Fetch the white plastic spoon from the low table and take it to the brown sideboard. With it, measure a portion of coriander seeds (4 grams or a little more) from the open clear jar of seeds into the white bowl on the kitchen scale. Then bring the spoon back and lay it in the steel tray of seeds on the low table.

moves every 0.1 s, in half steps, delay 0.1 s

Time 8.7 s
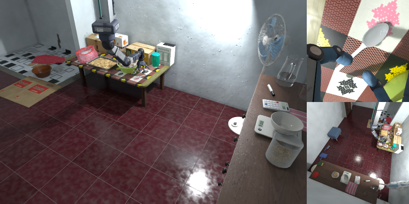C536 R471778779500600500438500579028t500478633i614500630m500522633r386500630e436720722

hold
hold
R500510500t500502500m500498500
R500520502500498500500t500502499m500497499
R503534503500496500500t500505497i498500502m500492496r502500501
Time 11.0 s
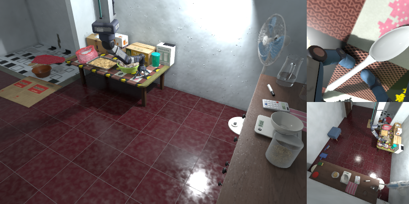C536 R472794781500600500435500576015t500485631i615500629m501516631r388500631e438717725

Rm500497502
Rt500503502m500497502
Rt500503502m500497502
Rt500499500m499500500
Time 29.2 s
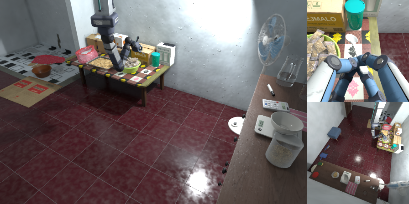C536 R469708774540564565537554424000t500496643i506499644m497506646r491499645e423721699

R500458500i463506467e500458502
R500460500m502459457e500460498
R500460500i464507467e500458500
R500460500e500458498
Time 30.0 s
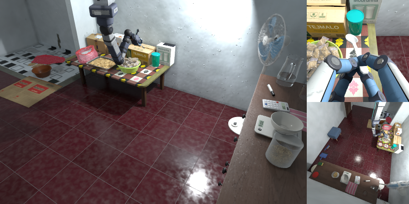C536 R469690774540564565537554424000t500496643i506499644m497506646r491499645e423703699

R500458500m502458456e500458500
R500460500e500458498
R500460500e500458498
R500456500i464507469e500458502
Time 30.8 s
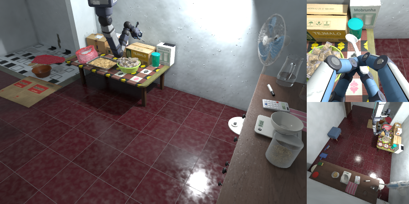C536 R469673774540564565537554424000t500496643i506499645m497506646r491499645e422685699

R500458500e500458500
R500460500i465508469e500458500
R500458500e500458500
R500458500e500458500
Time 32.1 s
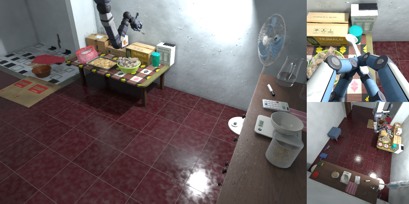C536 R469654774540564565537554424000t500496643i507499645m497507645r491499645e422665697

B499495494
R500498500i466508471 B497489489
B495483483
B493478477
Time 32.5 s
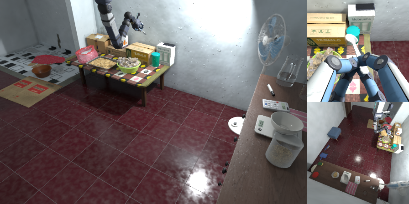C536 R476654771542564564535554423000t500496643i507499645m497507645r491499645e426665695

Ri466509471m502457453 B492473472
B491468466
B489463461
B487459456
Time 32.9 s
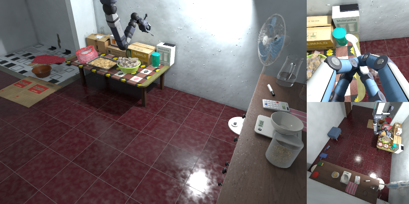C536 R497654759548564560527554420000t500497643i507500645m497507645r491499645e441665688

B486454452
Ri466509472 B484450448
B483446443
B481443439
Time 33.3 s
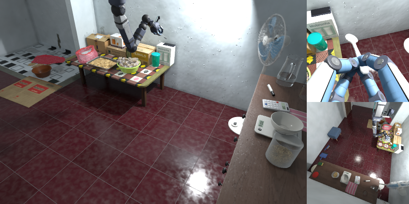C536 R529654734556564552515554417000t500497643i507500645m497507645r491499645e463665673

B480440436
Rm502457452 B479438433
B479435431
B478433428
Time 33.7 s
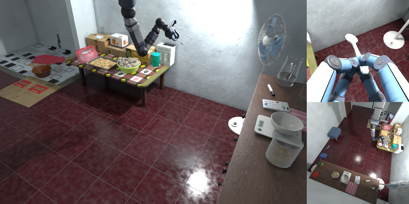C536 R563654697565564540498554416000t500497643i507500645m497507645r491499645e486665650

B477431426
B476429425
B476428425
B475428424
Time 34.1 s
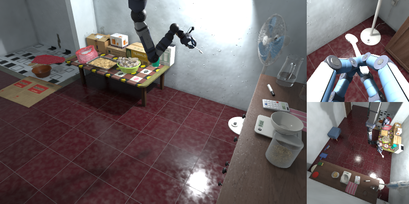C536 R593654648573564525480554418000t500497643i507500645m497507645r491499645e507665619

B475429423
Ri467510472 B476429423
B476429425
Rm502457451 B476430426
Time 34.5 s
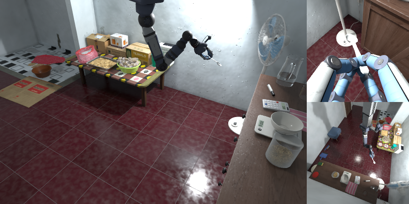C536 R611654592576564508462554425000t500497643i507500645m497507645r491499645e521665583

Ri467510473 B477432428
B478434430
B479437432
B480439435
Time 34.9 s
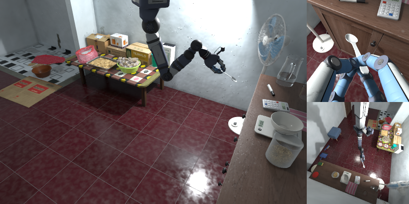C536 R616654537576564492447554435000t500497643i507500645m497507645r491499645e526665548

B481442438
B482445442
B484449446
B486453450
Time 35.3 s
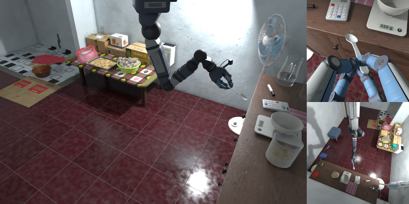C536 R611654492573564478436554445000t500497643i507500645m497507645r491499645e525665518

B487457454
B488462459
B490466465
R500500502500502500500i467510474m502456450 B492471470
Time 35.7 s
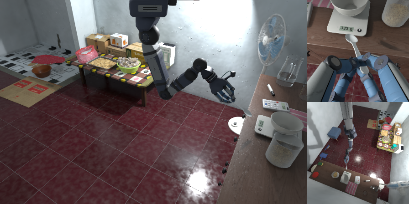C536 R603654461570564469430554453000t500497643i507500645m497507645r491499645e521665498

B493477475
B495482481
B496487487
B498492492
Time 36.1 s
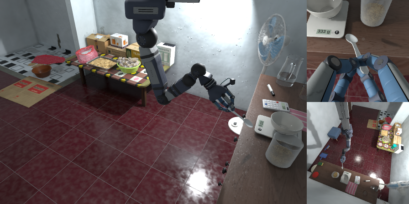C536 R598654447568564465427554458000t500497643i507500645m497507645r491499645e518665488

hold
hold
hold
hold
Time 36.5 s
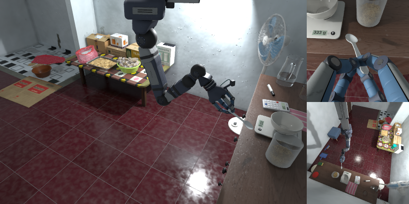C536 R597654446568564464427554459000t500497643i507500645m497507645r491499645e517665487

R503488497497500497500
R509474494496500493500
R516456490495500489500
R522440487493500485500
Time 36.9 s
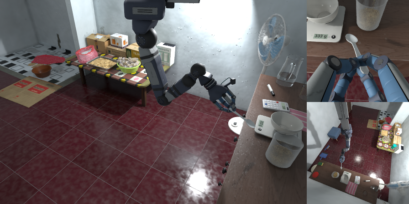C536 R599648444571560463429557457000t500497643i507500645m497507645r491499645e520664486

R525430484490500482500
R525426482489500480500
R525426482489500480500i468510474
R523432485490502482500
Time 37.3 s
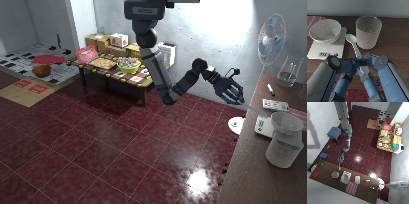C536 R605633441578547459438562453000t500497643i507500645m497506645r491499645e526661482

R518450488493502485500m502456449
R510468492495500489500
R505484497
R502494500
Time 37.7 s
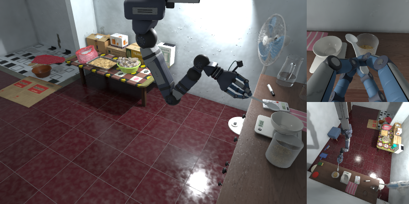C536 R608625439581539457443565451000t500497643i507500645m497506645r491499645e529659481

hold
hold
R506500490499500506500
R514500479501500514500
R526498460501500524500
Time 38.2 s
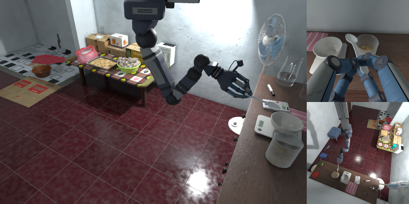C536 R608625437580542457441563451000t500497643i507500645m497506645r491499645e532657478

R535498445503500532500
R543498433504498538500
R547502426507498541500
R549506426509496541500
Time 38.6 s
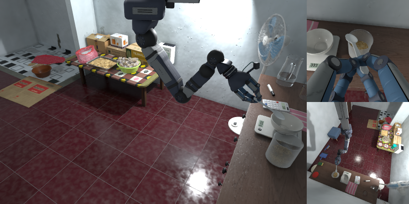C536 R616625425568561459427549452000t500497643i507500645m497506645r491499645e546643467

R548510430510496537500
R543520444514496534500
R538530457515498532500
R532538470517498529500
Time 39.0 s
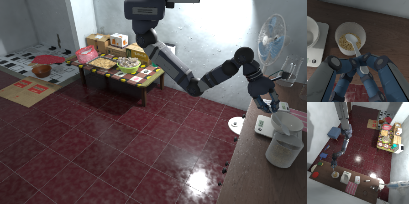C536 R625629412550581467418532453000t500497643i507500645m497506645r491499645e556624458

R528544478516500525500
R527546482515500521500
R523546485512500520500m501456448
R520546489509500514500
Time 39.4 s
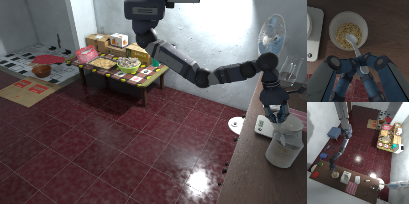C536 R630639407533592478413521456000t500497643i507500645m497506645r491499645e561610454

R517548492
R514552497
R512550499
R512544499497498495500
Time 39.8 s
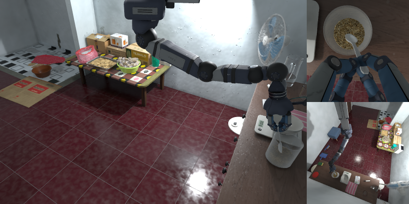C536 R633649406529594481412518456000t500497643i507500645m496506645r491499645e562607454

R512536499494498491500i468510475
R513526501491498488500r541501463
R515516503491498486500
R511510504490498484500
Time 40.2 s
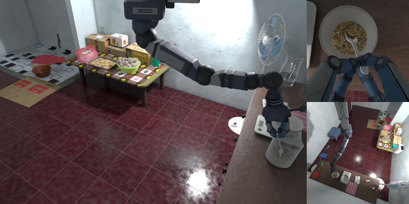C536 R636655406535591477414522454000t500497643i507500645m496506645r491499645e560616457

R505506505490500484500
R495498507490500482500i462503465m504460461
R490492512488500480500
R481492514488500480500i464509469m504458457
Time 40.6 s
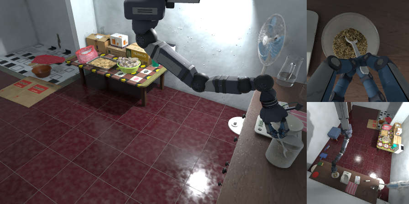C536 R637656407546583470417529452000t500497643i507500645m496506645r491499645e554629460

R479492515487500478500i465509469
R479492515485500479500
R479494515485500479500
R478496513485500477500i465508470
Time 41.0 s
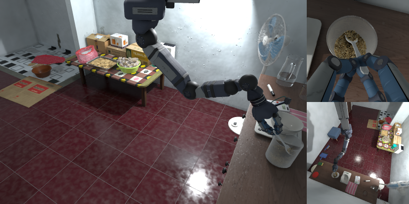C536 R633653410558572462422536448000t500497643i507500645m496506645r491499645e546642466

R478496511485500477500
R478500511484500475500
R482506512484500473500m503458456
R482512512481500471500
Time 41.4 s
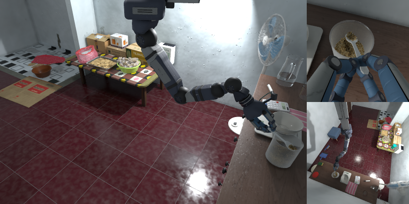C536 R629652412570556455429543444000t500497643i507500645m496506645r491499645e535654473

R482512512481500469500
R484508512481500469500
R486506509481500471500
R487502507481500471500
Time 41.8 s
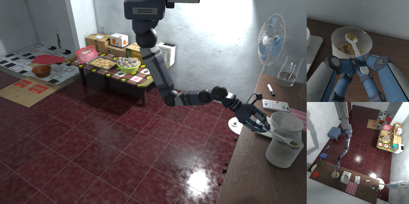C536 R625654415579533449439549438000t500497643i507500645m496506645r491499645e523662480

R489500505484500473500
R493500504488500480500
R497500503491500488500
R498498500494500493500i466508471
